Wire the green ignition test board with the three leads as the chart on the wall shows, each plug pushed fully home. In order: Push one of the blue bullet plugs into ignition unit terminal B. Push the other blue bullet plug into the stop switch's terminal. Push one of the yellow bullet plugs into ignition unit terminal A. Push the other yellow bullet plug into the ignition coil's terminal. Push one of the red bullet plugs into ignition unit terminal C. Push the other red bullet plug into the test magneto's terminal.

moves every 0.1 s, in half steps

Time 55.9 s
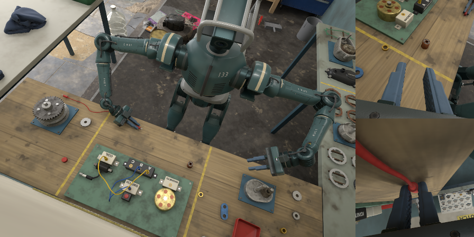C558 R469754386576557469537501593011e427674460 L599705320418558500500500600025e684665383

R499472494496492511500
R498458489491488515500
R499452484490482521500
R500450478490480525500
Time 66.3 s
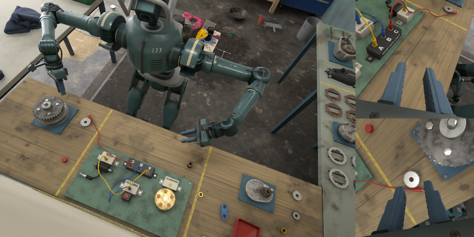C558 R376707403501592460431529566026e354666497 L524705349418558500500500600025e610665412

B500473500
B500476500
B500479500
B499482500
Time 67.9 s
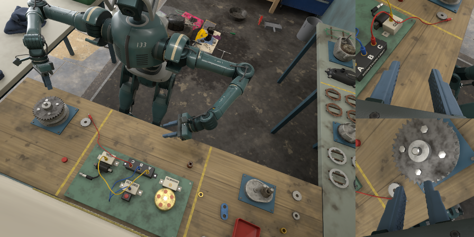C558 R360707410501592460431529566026e337666503 L504706357418558504504500600041e593666415

L421524523500518500500
L408526524500522500500
L402528527500524500500
L404528528500524500500
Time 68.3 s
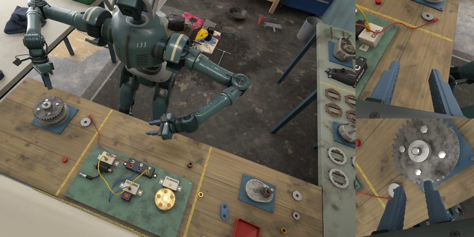C558 R360707409501592460431529566026e337666503 L484712362420558517520500598041e586670401

L406530528500524500500
L406530526500522500500e434526425
L404528528500524500500e429524429
L406528528500524500500e420526433
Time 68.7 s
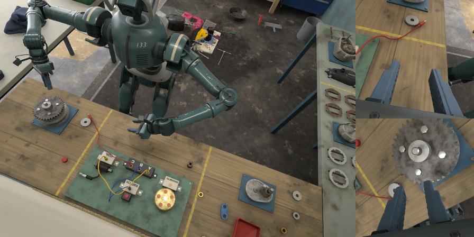C558 R360707409501592460431529566026e337666503 L466718368424558530536499593041e571677384

L408528526500522500500e417524441
L406528526498522502500e408522445
L406528524498522502500e403524452
L404530526500524500500
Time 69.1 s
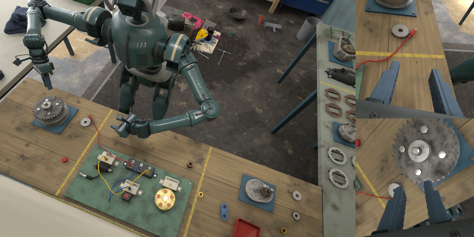C558 R360707409501592460431529566026e337666503 L442725375431557544554500584041e550682372

L406530526500524500500
L406528526500522500500
L408528524500522500500
L410530527498522500500
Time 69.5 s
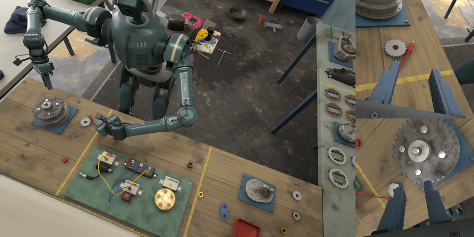C558 R360707410501592460431529566026e337666503 L421732381441557557569499573041e525689367

L420536526498520502500
L437540525500518502500
L457542525500516500500
L474540520498510500500
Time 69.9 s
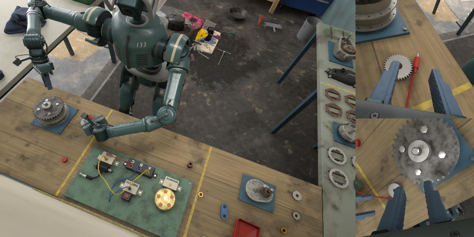C558 R360707409501592460431529566026e337666503 L407740387449557565579500562041e505694370

L487530514498506500500
L495516507
hold
L500502500500500500500
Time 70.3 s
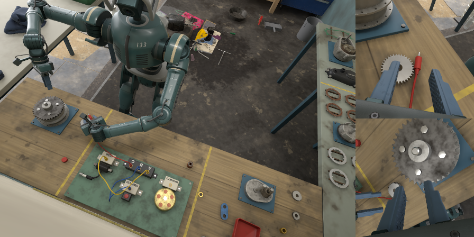C558 R360707409501592460431529566026e337666503 L405744389451557566580500559041e502696372

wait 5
L500500498
hold
hold
hold
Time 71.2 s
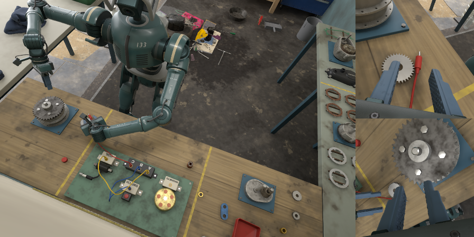C558 R360707409501592460431529566026e337666503 L405744388451557566580500559041e502696372

L502506500500500500484
L506516499
L513532496
L517544495500498500500
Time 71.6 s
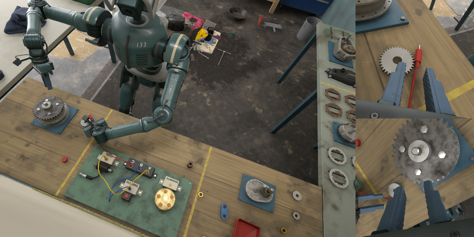C558 R360707410501592460431529566026e337666503 L406748388451557566580500559025e503698373

L515542497
L512534502
L517518509
L524508516
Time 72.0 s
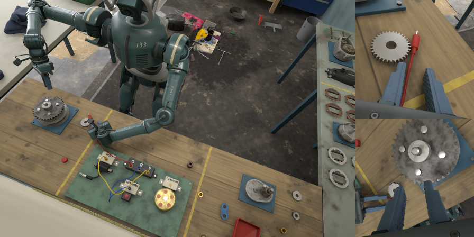C558 R359707409501592460431529566026e337666503 L410755389451557566580500560025e505702374

L527502521e534496492
L528500523500500500510
L523496518
L512490514
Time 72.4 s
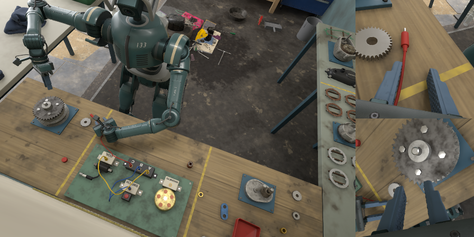C558 R360707410501592460431529566026e337666503 L415755393451558565580500560035e513701372

L494478513
L479468517
L469466527
L465472535
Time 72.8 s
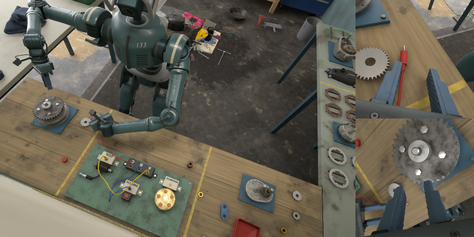C558 R360707409501592460431529566026e337666503 L411749398451558565580500560035e511699371

L474482530
L484490520
L492494509
hold
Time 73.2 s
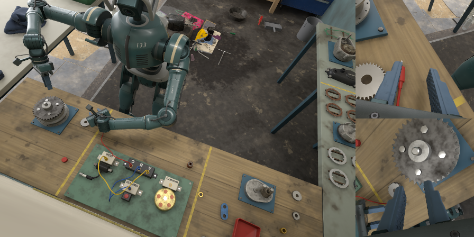C558 R360707409501592460431529566026e337666503 L408746402451558565580500560035e508698371

hold
L498502500500498500485
L492506499498492498500
L484512497495486493500
L478516496491482492500
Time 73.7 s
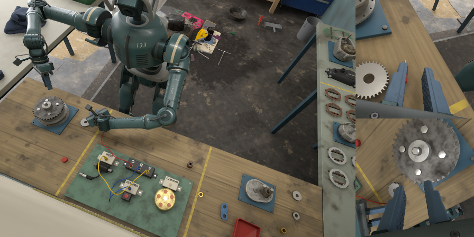C558 R360707409501592460431529566026e337666503 L406748402449559563577500563021e507697371

L482524499493484495500
L488528500496490497500
L494528499498496498500
L498524500
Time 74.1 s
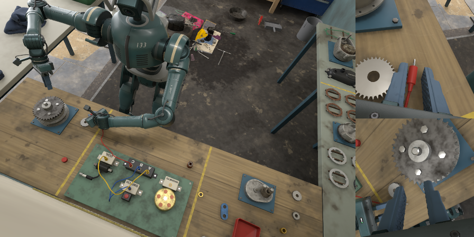C558 R360707409501592460431529566026e337666503 L403753401446564555571500571020e505697372

L500516500
L500508500
hold
hold
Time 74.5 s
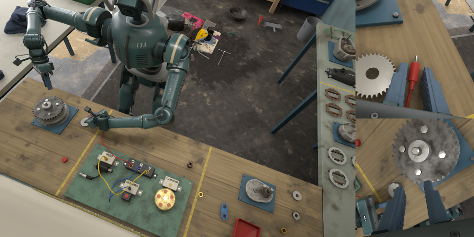C558 R360707409501592460431529566026e337666503 L403756401446564555571500570020e504699372

L500500500500500500479
hold
hold
hold
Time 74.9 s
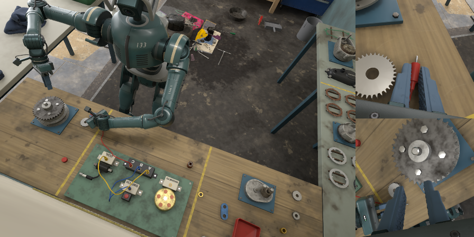C558 R360707409501592460431529566026e337666503 L403756401446564555571500570011e504699372

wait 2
L502496498498500500500
L507490495496500499500
L514476488492504497500
L524462482487506494500
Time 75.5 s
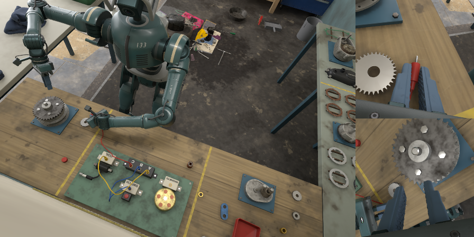C558 R360707409501592460431529566026e337666503 L404753400447566553572501570011e505696371

L538454470479510492500
L552450460475512492500e527426474
L564450450473512489500
L571450444470514489500
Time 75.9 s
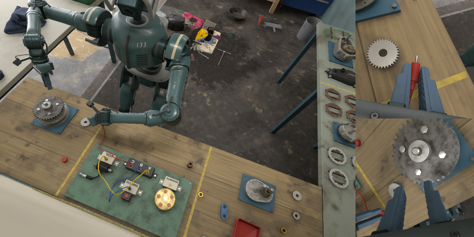C558 R360707409501592460431530566026e337666503 L415742391455578544577509563011e512680365

L573454442470516489500
L574454440470514489500
L572454440470514489500
L572454440470514487500
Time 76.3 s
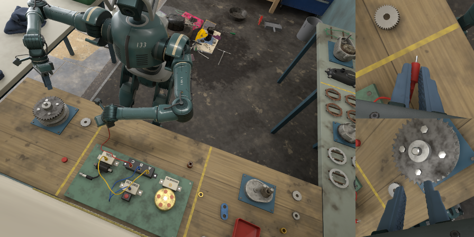C558 R360707409501592460431530566026e337666503 L431732378466590528584516551011e523666364

L574458438470514487500e548446506
L574466436472512489500e547450510
L579478435473512491500
L581488433475512492500
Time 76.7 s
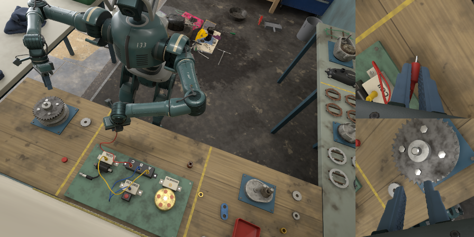C558 R360707410501592460431529566026e337666503 L448724364476597510590519539011e534657366

L582496429475510490500
L579500431477510490500
L582502429477510492500
L581500431477510492500e555494522
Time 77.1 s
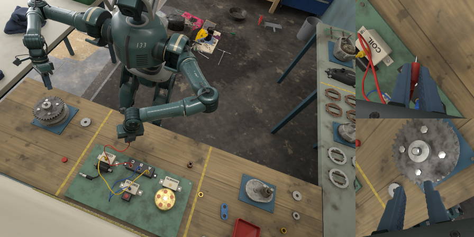C558 R359707409501592460431530566026e337666503 L466724348483598495594518528011e547656370

L583498431475510492500e551494523
L581500431475510492500e548496525
L582500429477510492500
L582498429477510492500
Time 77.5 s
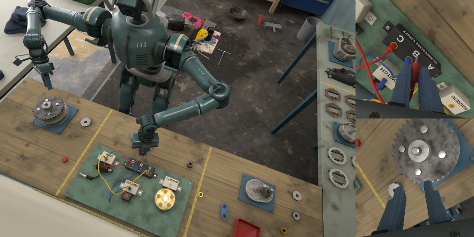C558 R360707410501592460431530566026e337666503 L482723335487597480597517518011e558655375

L581498431477510492500
L579498431477508492500
L579498431477508492500
L579500433477510492500
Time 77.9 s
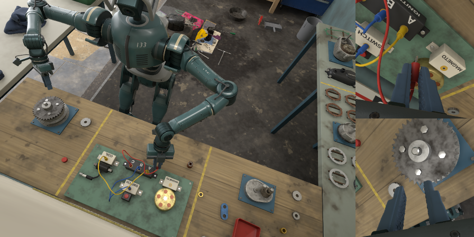C558 R360707409501592460431530566026e337666503 L502723317491592463599512507011e567658381

L570508439475510492500
L556518449475510492500e520510516
L537532466477510492500e512510510
L520546479477510492500
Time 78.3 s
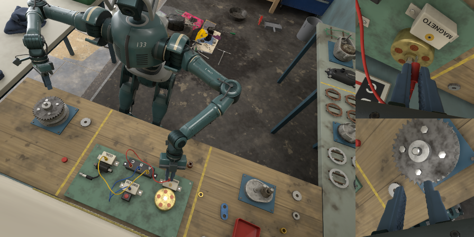C558 R360707409501592460431530566026e337666503 L515727306493585447600506497011e572660384

L508548489479508492500
L501542494483506495500
L498530500488504498500
L498516502494504499500
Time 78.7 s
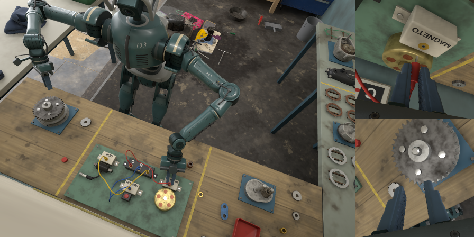C558 R360707409501592460431529566026e337666503 L516736304494577437600501492011e572664384

L500506500
hold
hold
hold
L504500503
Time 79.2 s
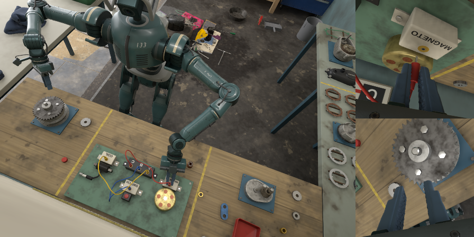C558 R360707409501592460431529566026e337666503 L516737304493577436600501490011e572665384

L505504505
L509510508
L509514508
L507518505
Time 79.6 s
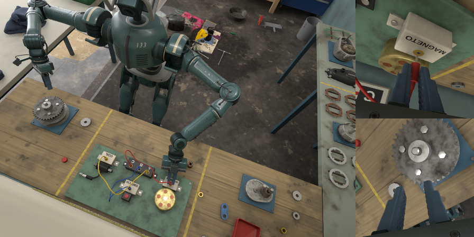C558 R360707409501592460431529566026e337666503 L518739306493577436600501490011e573666386

L504520503
L502522502
L503530505
L505532505
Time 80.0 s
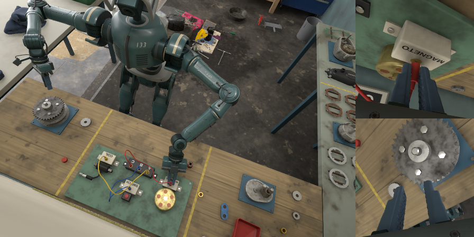C558 R359707410501592460431530566026e337666503 L518742306493576435600501490011e573667385

L507536505
L507538505506498499500
L509536508
hold
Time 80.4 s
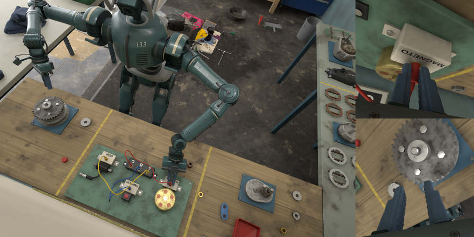C558 R359707410501591459431530566026e337666503 L518743306493574434600501490011e573668385

hold
L507532505
L507526505509498497514
L505516505
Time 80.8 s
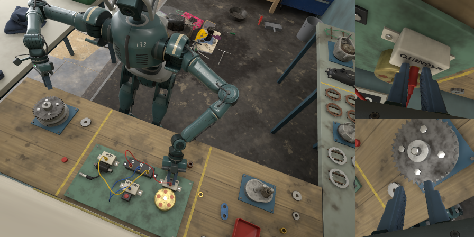C558 R359707410501591460431530566026e337666503 L518744306493575435600501490016e573668385

L502496498
L507492497
L500486500
L498476510
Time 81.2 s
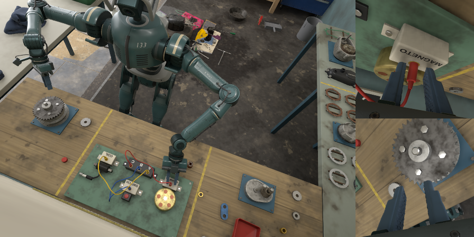C558 R360707409501592460431529566026e337666503 L518743306494577436600500491025e573667385

L499460518
L503444527e524480527
L504434533e527480531
L507432542e533486540
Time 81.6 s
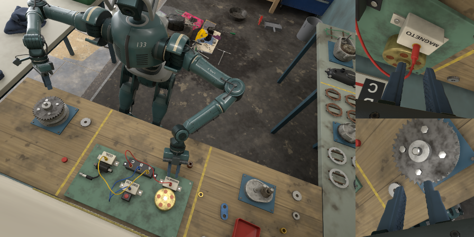C558 R360707409501592460431529566026e337666503 L519729313494577436600501491025e578664391

L511434551
L519438562
L526442574
L527448576
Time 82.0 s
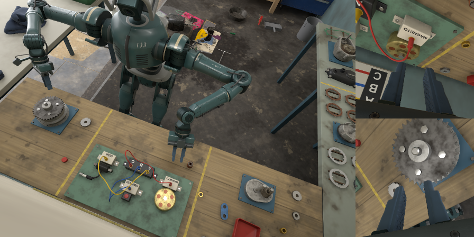C558 R360707409501592460431529566026e337666503 L523717326494577436600501491025e587665403

L526452572
L520466550
L511482528
L504494511
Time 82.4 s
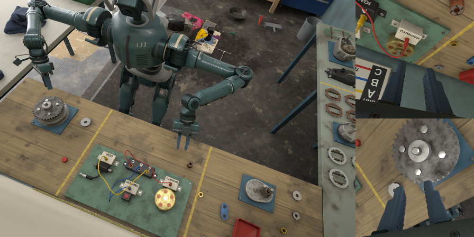C558 R360707410501592460431529566026e337666503 L527709337494577436600501491025e592668415

hold
hold
hold
hold
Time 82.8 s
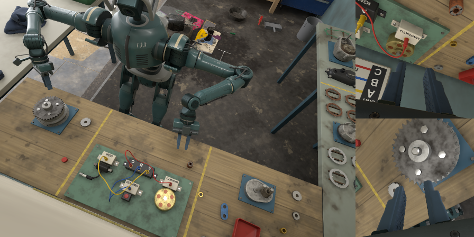C558 R360707409501592460431529566026e337666503 L527709338494577437600501491025e592668415

hold
hold
hold
hold
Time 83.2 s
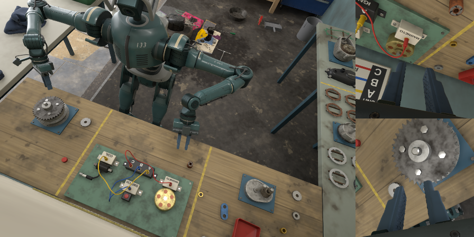C558 R360707409501592460431529566026e337666503 L527709337494577437600501491025e592668415

done
